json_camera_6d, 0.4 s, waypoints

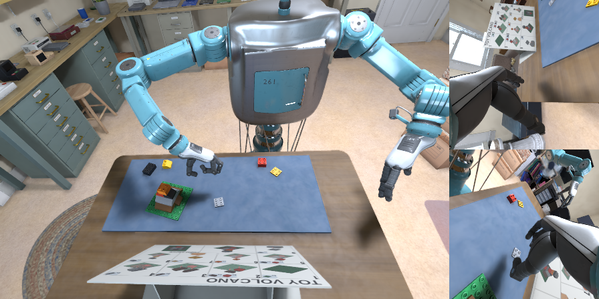R -64 86 724, 8 81 57, 100 -7 -4, 33, tips 16 13 112, 16 78 111, 6 44 74. L 464 90 583, 28 83 49, 81 -48 34, 96, tips 15 12 123, 21 -106 124, 4 -106 125. Base. Camera 685, -9 -67 -73
{"right": {"position": [-0.064, 0.086, 0.724], "rotation": [-0.004, -0.576, 0.818, 0.997, -0.070, -0.044], "gripper": 0.033, "thumb": [0.016, 0.013, 0.112], "index": [0.016, 0.078, 0.111], "middle": [0.006, 0.044, 0.074]}, "left": {"position": [0.464, 0.090, 0.583], "rotation": [-0.513, -0.298, 0.805, 0.811, -0.477, 0.340], "gripper": 0.096, "thumb": [0.015, 0.012, 0.123], "index": [0.021, -0.106, 0.124], "middle": [0.004, -0.106, 0.125]}, "base": [0.000, 0.000, 0.000]}

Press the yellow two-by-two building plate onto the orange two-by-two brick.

{"right": {"position": [0.034, 0.080, 0.751], "rotation": [-0.302, -0.589, 0.750, 0.945, -0.290, 0.152], "gripper": 0.027, "thumb": [0.016, 0.016, 0.107], "index": [0.016, 0.077, 0.108], "middle": [0.006, 0.044, 0.075]}, "left": {"position": [0.464, 0.090, 0.582], "rotation": [-0.513, -0.298, 0.805, 0.811, -0.476, 0.341], "gripper": 0.096, "thumb": [0.015, 0.012, 0.123], "index": [0.021, -0.106, 0.124], "middle": [0.004, -0.106, 0.125]}, "base": [0.000, 0.000, 0.000]}
